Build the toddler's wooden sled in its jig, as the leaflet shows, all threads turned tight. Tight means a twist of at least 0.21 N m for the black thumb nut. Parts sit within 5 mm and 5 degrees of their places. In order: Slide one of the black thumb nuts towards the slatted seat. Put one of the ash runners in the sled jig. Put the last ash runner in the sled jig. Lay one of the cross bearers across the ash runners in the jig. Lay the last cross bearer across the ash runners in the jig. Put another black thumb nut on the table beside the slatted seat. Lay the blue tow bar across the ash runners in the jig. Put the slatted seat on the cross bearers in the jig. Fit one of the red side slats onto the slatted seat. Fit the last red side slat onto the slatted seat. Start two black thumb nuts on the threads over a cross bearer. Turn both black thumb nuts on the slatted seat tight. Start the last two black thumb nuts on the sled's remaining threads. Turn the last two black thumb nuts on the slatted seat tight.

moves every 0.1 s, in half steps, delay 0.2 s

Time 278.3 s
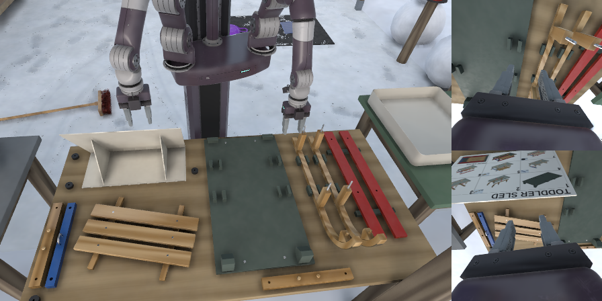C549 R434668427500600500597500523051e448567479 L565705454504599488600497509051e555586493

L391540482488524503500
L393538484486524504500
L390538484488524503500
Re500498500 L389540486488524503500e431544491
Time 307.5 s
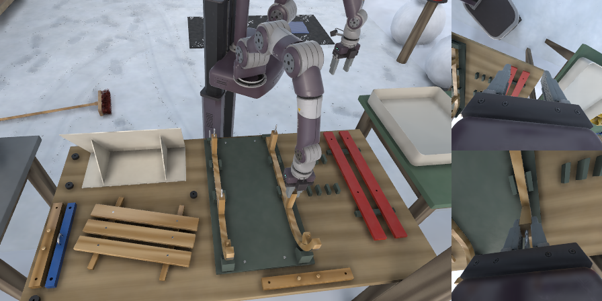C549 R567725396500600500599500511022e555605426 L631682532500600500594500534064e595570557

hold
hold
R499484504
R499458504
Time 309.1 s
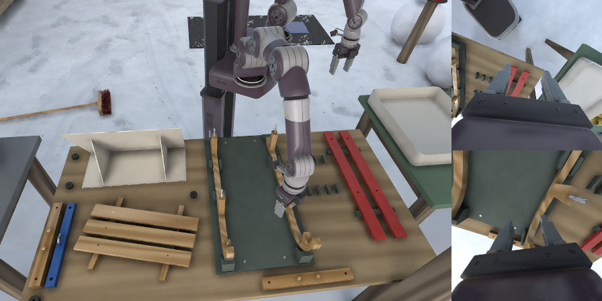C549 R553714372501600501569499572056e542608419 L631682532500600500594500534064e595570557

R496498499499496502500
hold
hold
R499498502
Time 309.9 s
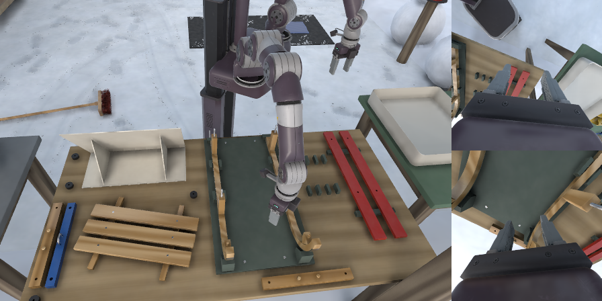C549 R549714368500600500562500579056e540609417 L631682532500600500594500534064e595570556

B510481503
hold
hold
hold
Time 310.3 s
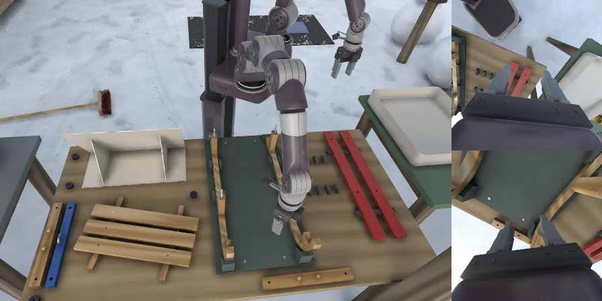C549 R551716358500600501561499579056e542609408 L632682522500600501594499535064e595570548

hold
hold
hold
hold
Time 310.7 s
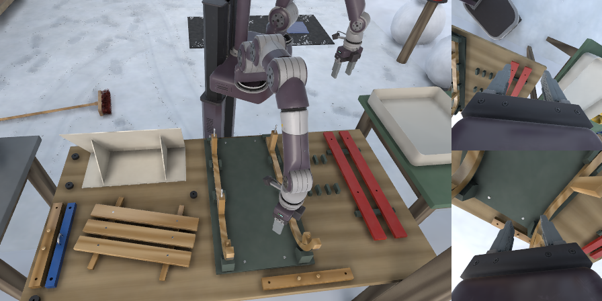C549 R551713361500600500561500579056e542609409 L632682525501600499594500535064e595570548

hold
hold
hold
R499502502 L499502502
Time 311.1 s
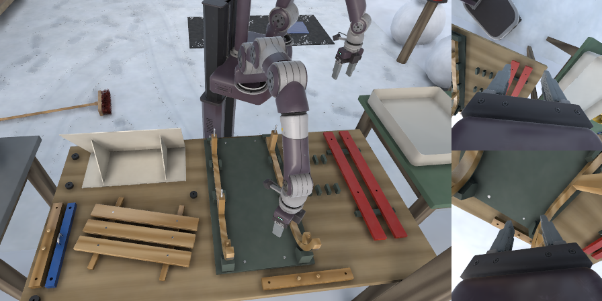C549 R551715359500600500561500579056e542609409 L632682524500600500594500535064e595570548

R500514500e500518500 L500514500e501516498
R499530502e500532500 L500530500e500532500
R499540504e500542500 L498540503e500542500
R498540503e500544500 L499542504e500542500
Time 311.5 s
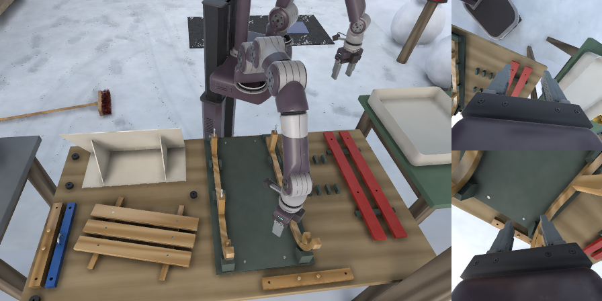C549 R551717359500600500561500579056e542612409 L632685524500600500594500535064e596574548

R499532502e500538500 L500536503e497540500
R499518502e500524500 L499520502e497526500
hold
hold
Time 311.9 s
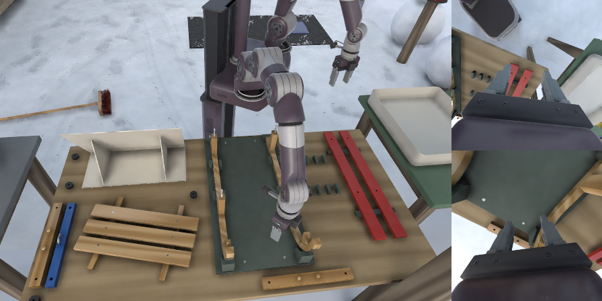C549 R551725360500600500561500579056e542620409 L632693524500600500594500535064e595582548

L499500504
hold
hold
R503496490497492500500
R506492469493478499500
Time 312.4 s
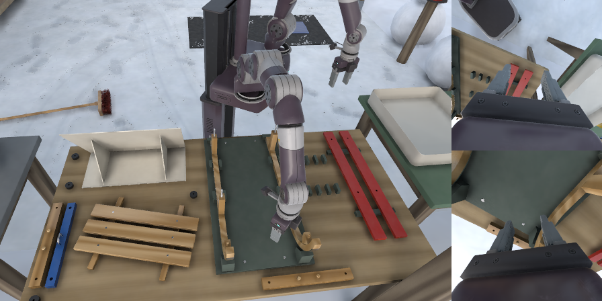C549 R551725359500600500561500579056e542620409 L632693524500600500594500535064e595581548

R507490452487464500500
R509488443483454502500
R510486439480450502500
R510488442480450502500
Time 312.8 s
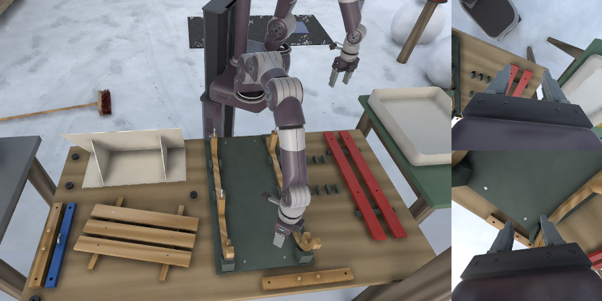C549 R553724352501600494545505589056e542623407 L632693524500600500594500535064e595581548

R510488439481448505500
R511492438481448508500
R512512440481456508500
R511536445485468506500
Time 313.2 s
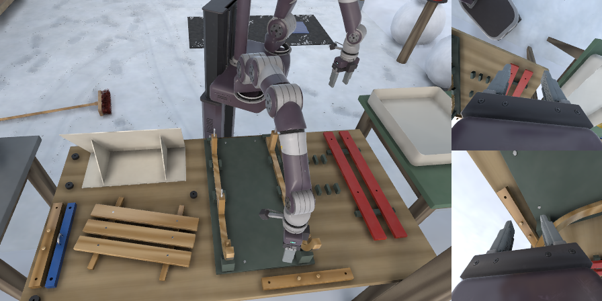C549 R555722338502598482509518598056e543628405 L632693524500600500594500535064e595581548

R506554461492482504500
R502564484
R500554497
R500534503
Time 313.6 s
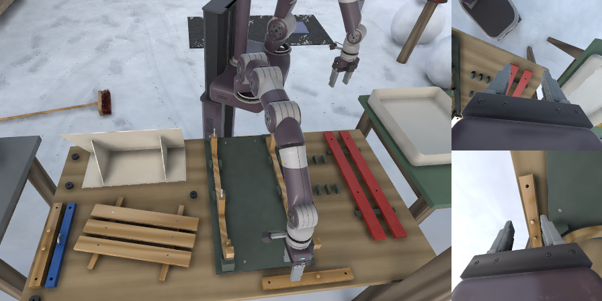C549 R557731328503597475488525596056e544644403 L632693524500600500594500535064e595581548

R499516504
hold
hold
R499500502
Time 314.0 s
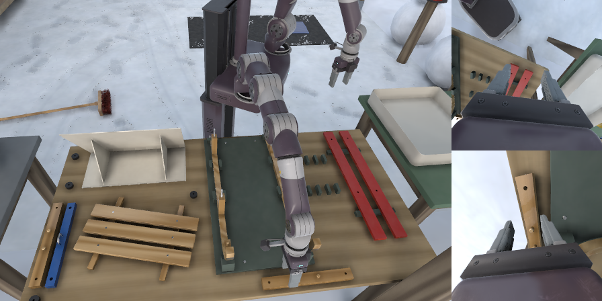C549 R557738328503597474488526596056e544648402 L632693524500600500594500535064e595581548

R499514502
R499528502
R498534503
R497532500498502499500
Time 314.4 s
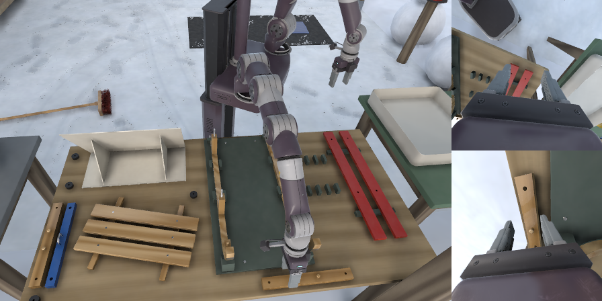C549 R557740328503597474488526596056e544652402 L632693524500600500594500535064e595581548

R499526502
R500520503
R500508503
hold
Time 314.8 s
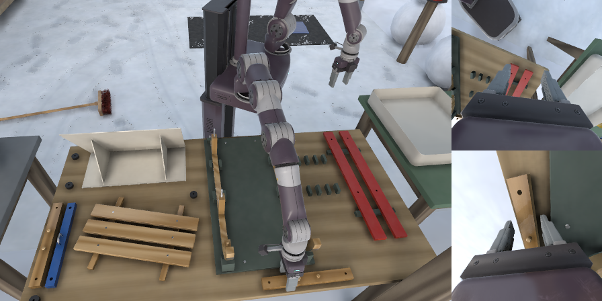C549 R557747328503597474489526596056e543660403 L632693524500600500594500535064e595581548

R498498503
R498498503500500500460
R499498502500500500460
R499498504500500500464
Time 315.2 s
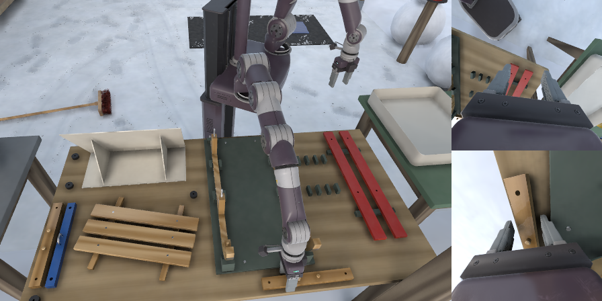C549 R557748328503596474489526596056e543660403 L632693524500600500594500535064e595581548

hold
R500492503
R499472502
R500444500
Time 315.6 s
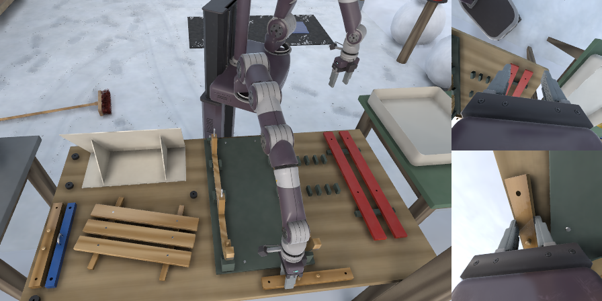C549 R557748328503597474489526596035e543660403 L632693524500600500594500535064e595581548

R499412502
R499392504
R499382504
R499382504
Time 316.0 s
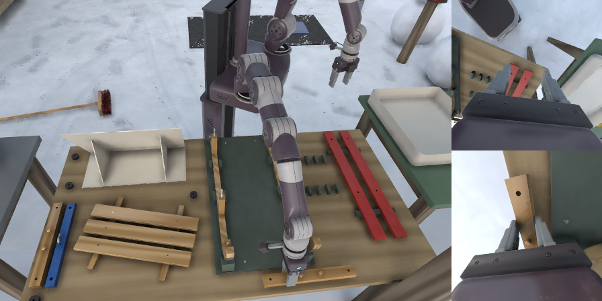C549 R557736328503596473489527596035e544643403 L632693524500600500594500535064e595581548

R498382506
R495386509
R488386518
R478396534
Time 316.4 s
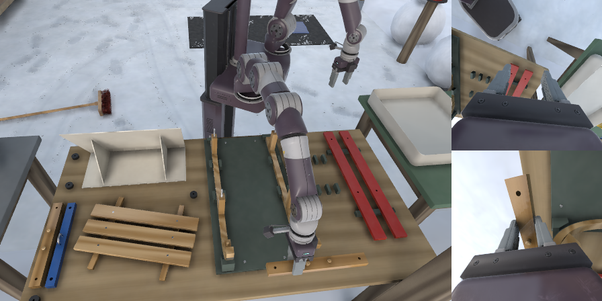C549 R557715328503596474489527596035e543629405 L632693524500600500594500535064e595581548

R463430560504500501500
R448464584
R442492595506500499500
R439504599507500501500
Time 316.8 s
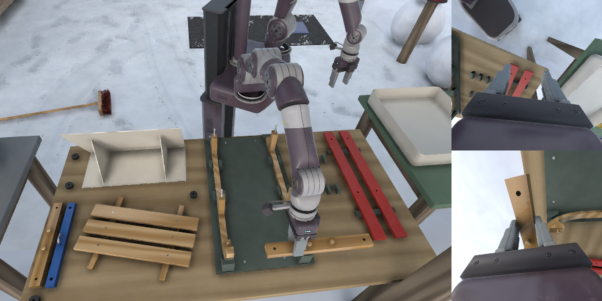C549 R551694337503597474488526596035e539606415 L632693524500600500594500535064e595581548

R439508599507500501500
R439508599507500501500
R439506599508500499500
R440508598507500501500
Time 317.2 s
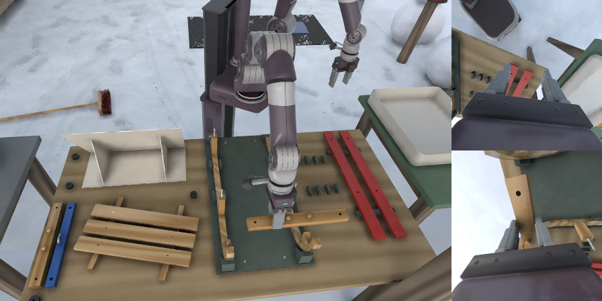C549 R538696358503597478488523597035e532594425 L632693524500600500594500535064e595581548

R439512599507500501500
R440514598
R447514586504500501500
R455514572504500501500
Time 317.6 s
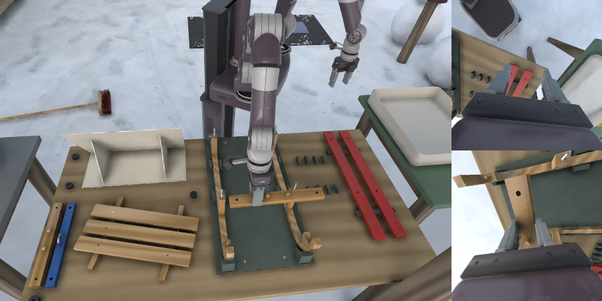C549 R527698375503598481488519597035e527589432 L632693524500600500594500535064e595581548

R471516546
R486516524
R495508509
hold
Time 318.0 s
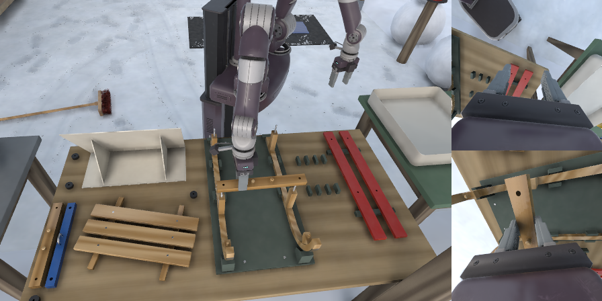C549 R518701390502599484488517598035e522587437 L632693524500600500594500535064e595581548

hold
hold
R502500501494500498500
R502502501485502496500
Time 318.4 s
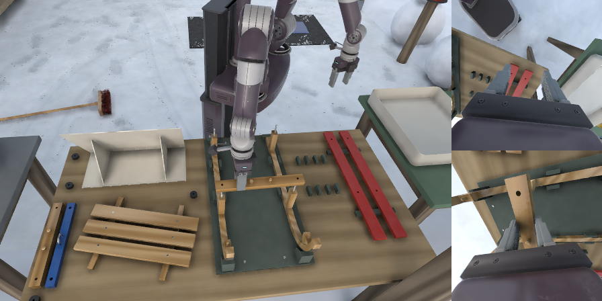C549 R518703391502599484488516598035e522587437 L632693524500600500594500535064e595581548

R500504503483502496500
R498506503
R499508502497500500500
R499510502
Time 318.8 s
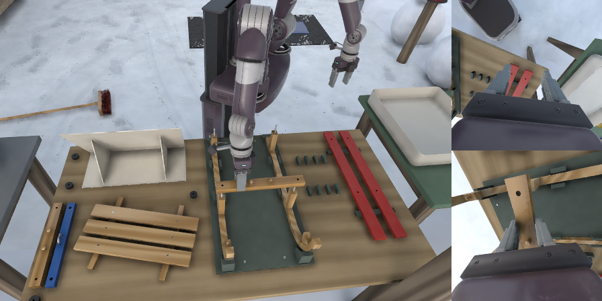C549 R518704391504597475489525596035e521588439 L632693524500600500594500535064e595581548

R500510503
R500508503
R500506503
R500508503
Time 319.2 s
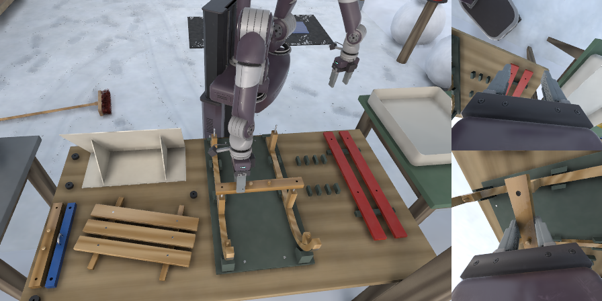C549 R518707390503597475489525596035e521590438 L632693524500600500594500535064e595581548

R500508503
R500508503
R502508501
R500508503
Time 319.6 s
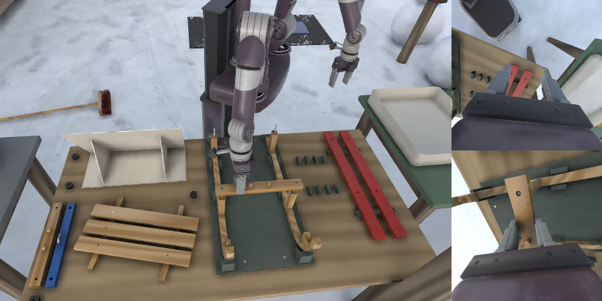C549 R518709391503597475489525596035e521592438 L632693524500600500594500535064e595581548

R499508502
R499508502
R502508501
R500508503
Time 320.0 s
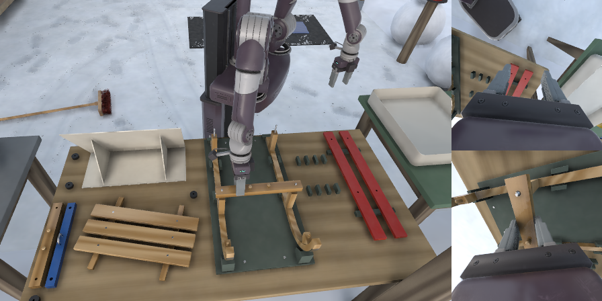C549 R518712390503597475489525596035e521595437 L632693524500600500594500535064e595581548

R500506503
R500508503
R500508503
R500506503
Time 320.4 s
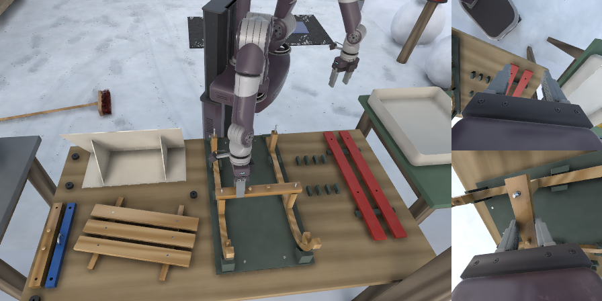C549 R518714391503597475489525596035e521597436 L632693524500600500594500535064e595581548

R500504500
hold
R500498503
hold
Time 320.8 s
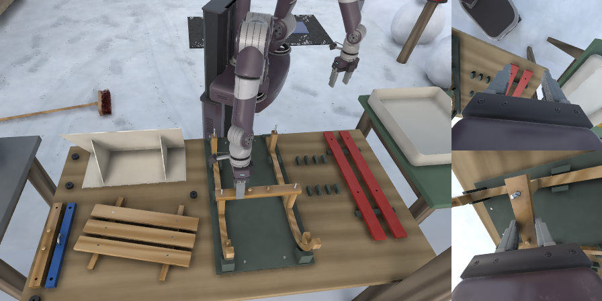C549 R518716391503597475489525596035e521598436 L632693524500600500594500535064e595581548

hold
R500500503500500500517
hold
hold
hold
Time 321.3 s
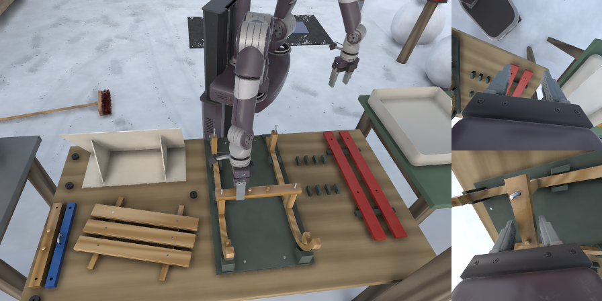C549 R518716391503597475489525596052e521598436 L632693524500600500594500535064e595581548

R499496502
R497484500500502503500
R496468502504504508500
R497460500508506506500
R497468500512508502500
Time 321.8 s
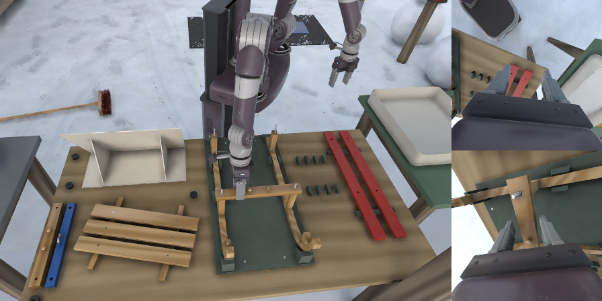C549 R517712391500597476490524597052e521594433 L632693524501600500594500535064e595581548

R495478503511512499500
R492480507511512499500
R491476508514512498500
R491474505514512498491
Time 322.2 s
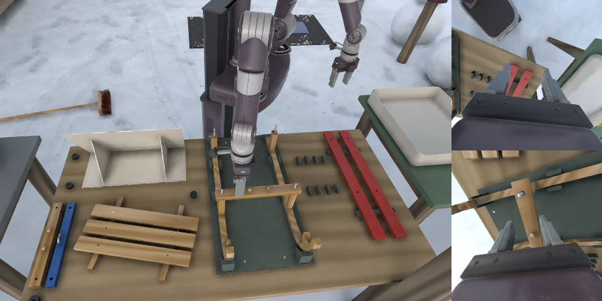C549 R516707391499599484497516599052e521588430 L632693524500600500594500535064e595581548

R490468503517516498500
R488458503521520496500
R492466504517516498500
hold
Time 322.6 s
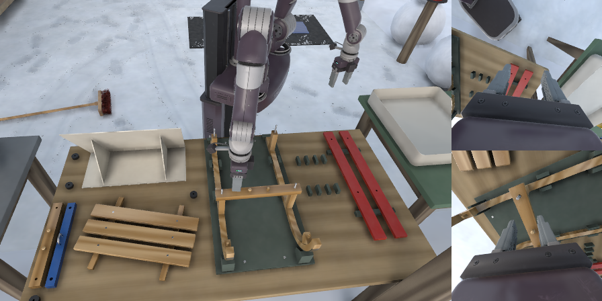C549 R514700391499600497509503600043e521585432 L632693524500600500594500535064e595581548

R500496503
hold
hold
R499492502e498494499 L499494502e500494500
R500478503e498482499 L499480502e500480500
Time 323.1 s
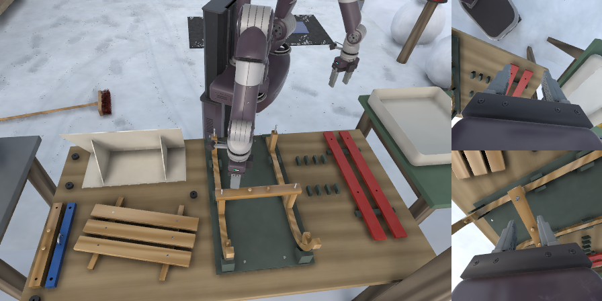C549 R514699391499600500512500599043e521585432 L632693524500600500594500535064e595581548

R500464503e498466499 L500464503e500466500
R500450503e499456502 L500452503e499454502
R500442503e501452506 L500444503e495450503
R500448503e499454504 L500448503e496454502
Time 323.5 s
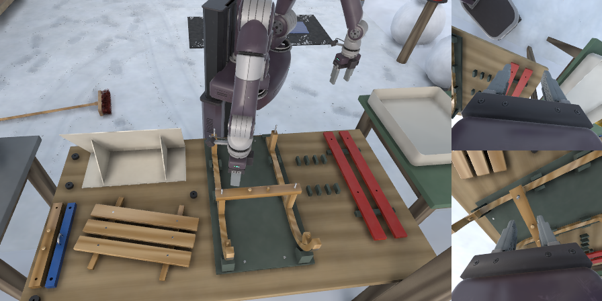C549 R514692391499600500512500599043e521579432 L632686524501600500594500535064e595575549

R499454502e498458499 L499456504e499458502
R499456502501500498500e498458499 L499458502e500458500
R500456503e498460499 L500458500e501458498
R500458503e500460500 L500458503e501458498
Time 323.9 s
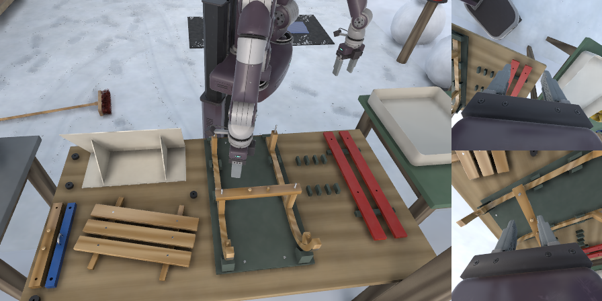C549 R514681391500600501512499599043e521569433 L632676524500600500594500535064e594565549

R500462503e500462497 L499462504e501460498
R500466503e499464494 L499468504e505464497
R500478503e499474492 L500480503e507474495
R499492502
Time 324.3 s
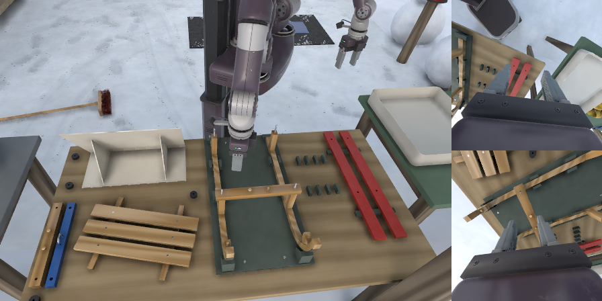C549 R514673391500600501512499599043e521560432 L632668524501600500594500535064e595557549

hold
hold
L500496503
hold
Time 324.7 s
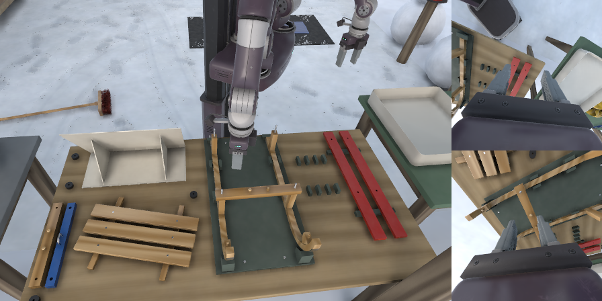C549 R514673391500600501512499599043e520559432 L632667524500600500594500535064e595555548

B499499500
B494496500
B487493500
B480489500
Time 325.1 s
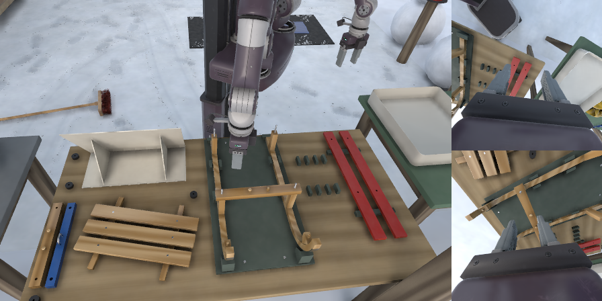C549 R513672391500600501512499599043e519559431 L632667524500600500594500535064e594555548

B474485500
B468481500
B462477500
B457474500
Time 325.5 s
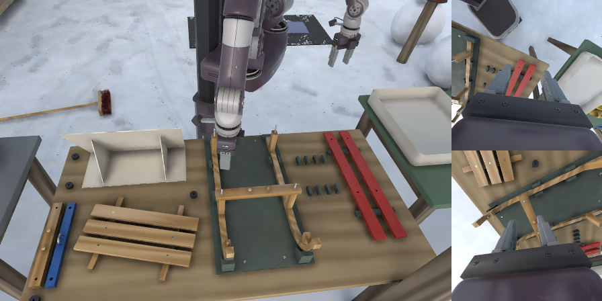C549 R501672390500600501512499599043e507559430 L619667523500600500594500535064e582555547

B452472500
B448470500
B444467500
B442466500
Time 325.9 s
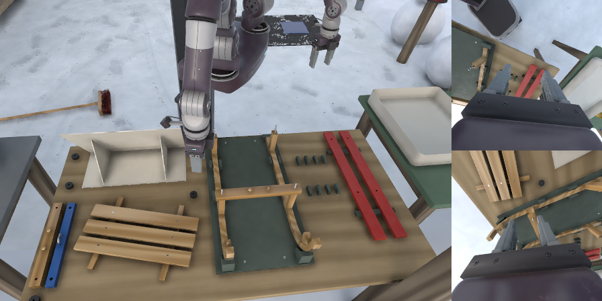C549 R478672387500600501512499599043e484559427 L596667519500600500594500535064e559555544

B440465500
B438464500
B437463500
B438463500
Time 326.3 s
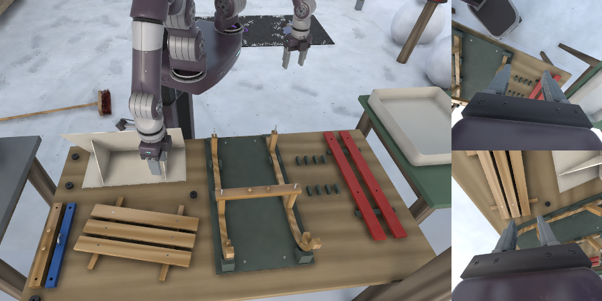C549 R448672383500600501512499599043e454559424 L566667516500600500594500535064e529555540

B438464500
B440465500
B441466500
B445467500
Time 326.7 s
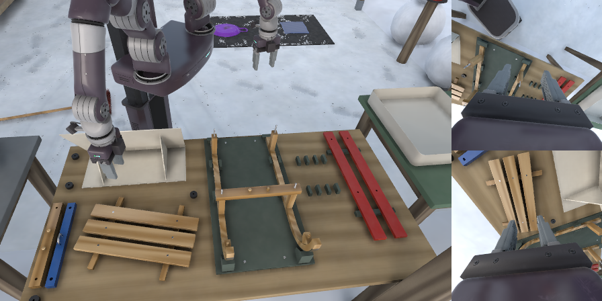C549 R417672379500600501512499599043e424559420 L535667512501600500594499535064e499555537

B448470500
B453472499
B458476499
B463478500
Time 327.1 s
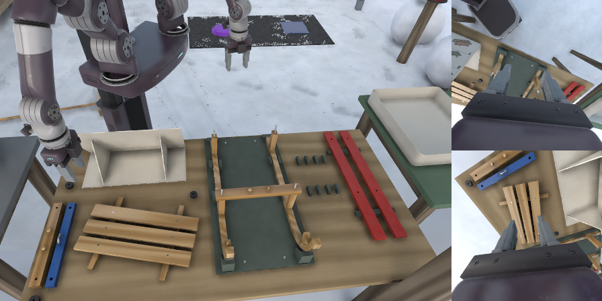C549 R391672376500600501512499599043e398559417 L509667509501600500594499535064e473555533

B468482501
B475485500
B481489500
B488493500
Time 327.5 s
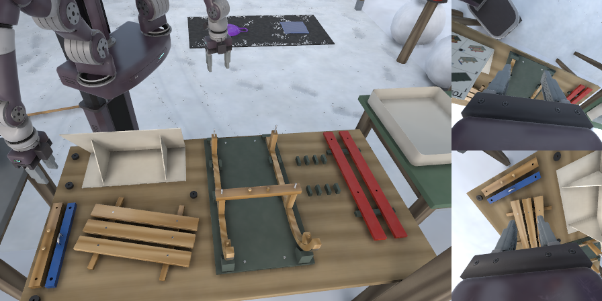C549 R375672374500600501512499599043e382559415 L493667507501600500594499535064e457555532

hold
hold
hold
hold
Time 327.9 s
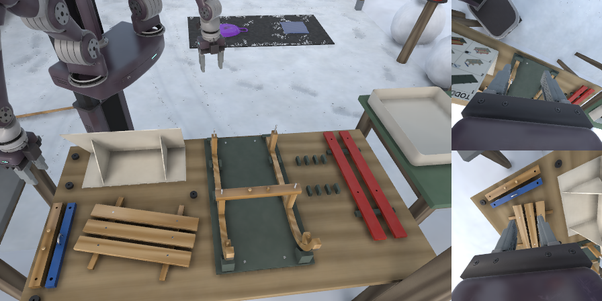C549 R371672374500600501512499599043e379559415 L490667507501600500594499535064e454555531

hold
hold
hold
hold
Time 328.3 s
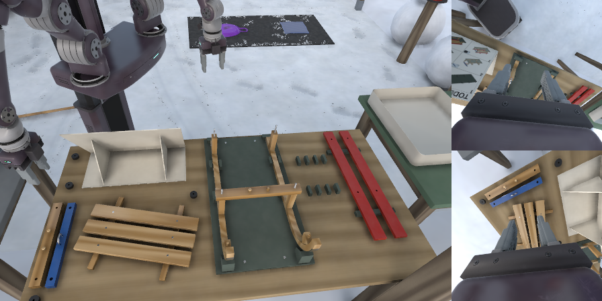C549 R372672374500600501512499599043e379559414 L490667506500600500594500535064e454555531

hold
hold
R493520499500510500500
R484548498500522500500
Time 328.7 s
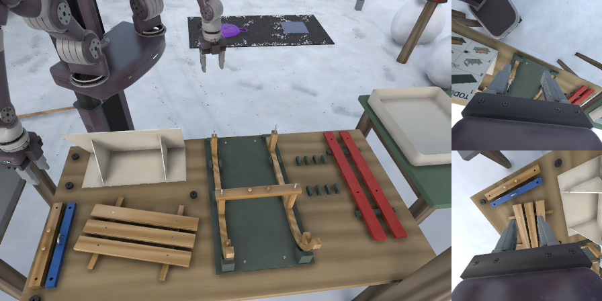C549 R372672374500600501512499599043e379559414 L490667507500600500594500535064e454555531

R475574496500536500500
R471590495500548500500
R470596496499556502500
R470592496497558500500
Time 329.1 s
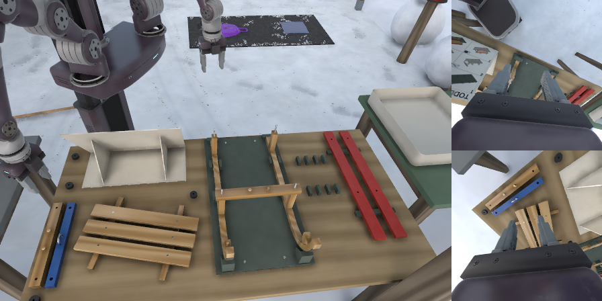C549 R368687373500600502536498593043e374569405 L490667506500600500594500535064e454555531

R471590495497558500500
R471590495499560502500
R471590495499560502500
R471592495497560500500
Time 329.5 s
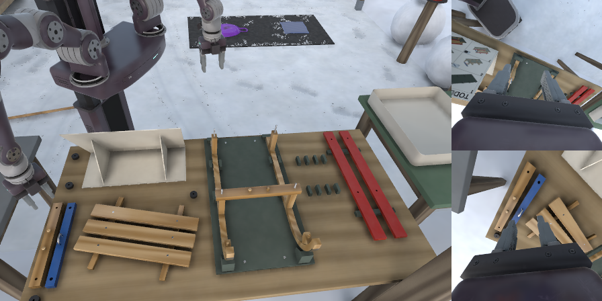C549 R361707371500600502572499570043e368585396 L490667507500600500594500535064e454555531

R471594495497560500500
R469594494499556502500
R471588495499548502500
R477574497499538502500
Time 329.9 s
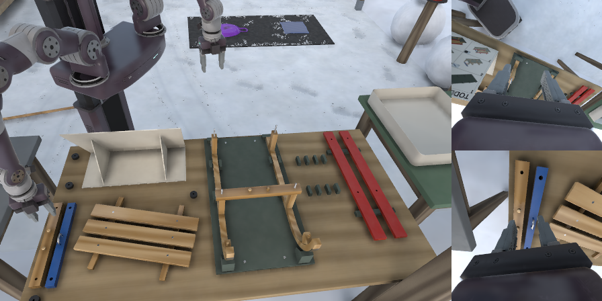C549 R355728369501600501594499533043e362605391 L490667506500600500594500535064e454555531

R486552499497524500500
R493530499497512500500
R497512500
hold
